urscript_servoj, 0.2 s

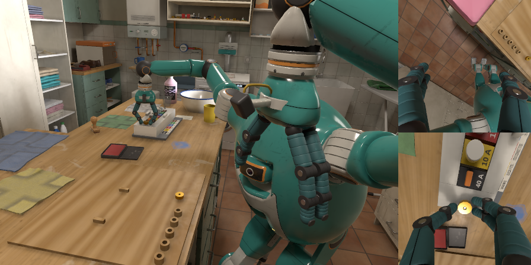R joints 115 134 -93 105 104 -89 -162, 298 -591 83, 0 -1 -100, -92 38 0, 25, tips 0 -22 146, 12 21 147, -12 21 146. L joints 147 94 -77 109 -53 115 -34, 369 295 292, 0 0 -100, 0 -100 0, 126, tips 0 75 145, 12 -74 147, -12 -74 147. Torso joints 391. Base. Camera 617 531 485, -44 -82 -36, -89 45 5
servoj([2.0105, 2.3421, -1.6271, 1.8411, 1.8194, -1.5513, -2.8298]) # right
rq_move(204) # right
set_thumb([0.000, -0.022, 0.146]) # right
set_index([0.012, 0.021, 0.147]) # right
set_middle([-0.012, 0.021, 0.146]) # right
servoj([2.5673, 1.6391, -1.3525, 1.9100, -0.9236, 2.0097, -0.5946]) # left
rq_move(0) # left
set_thumb([0.000, 0.075, 0.145]) # left
set_index([0.012, -0.074, 0.147]) # left
set_middle([-0.012, -0.074, 0.147]) # left
set_torso([0.391])
set_base([0.000, 0.000, 0.0000])

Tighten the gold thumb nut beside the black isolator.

servoj([2.0089, 2.3421, -1.6263, 1.8414, 1.8199, -1.5505, -2.8183]) # right
rq_move(207) # right
set_thumb([0.000, -0.019, 0.146]) # right
set_index([0.012, 0.019, 0.147]) # right
set_middle([-0.012, 0.019, 0.146]) # right
set_base([0.000, 0.000, -0.0002])
